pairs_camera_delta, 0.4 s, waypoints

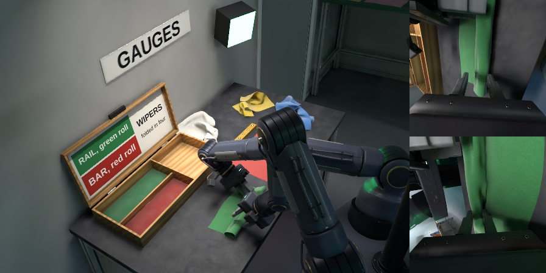R 173 217 1395, 70 72 1, -45 43 78, 22. L 122 278 1291, -44 46 77, 70 71 -2, 41. Base. Camera 1068, -7 -79 -62

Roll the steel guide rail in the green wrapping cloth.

R: rotation rx=-0.3 ry=+0.0 rz=+0.0 grip=-6 | L: position x=-9 y=+9 z=+15 rotation rx=+1.3 ry=-1.0 rz=+1.1 | base forward=+0 left=+0 turn_left=+0.0
